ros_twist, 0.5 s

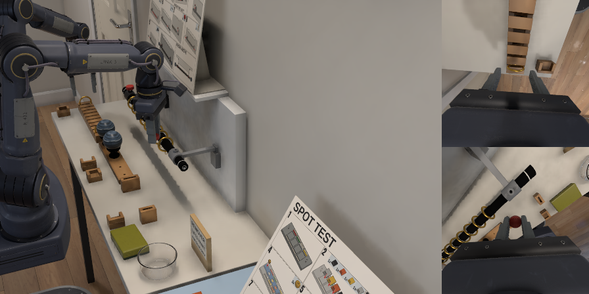R 415 -190 209, 2 0 -100, -59 -81 -1, 24. L 354 510 82, 0 0 -100, -100 -2 0, 62. Base. Camera 32 -1609 954, 33 82 -47, 92 -38 -2

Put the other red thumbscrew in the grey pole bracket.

right_twist: {linear: {x: 0.086, y: -0.050, z: -0.019}, angular: {x: 0.01, y: -0.01, z: 0.02}}
right_gripper: {position: 0.000}
left_twist: {linear: {x: 0.000, y: 0.000, z: 0.000}, angular: {x: 0.00, y: 0.00, z: 0.00}}
left_gripper: {position: 0.062}
cmd_vel: {linear: {x: 0.000, y: 0.000}, angular: {z: 0.000}}
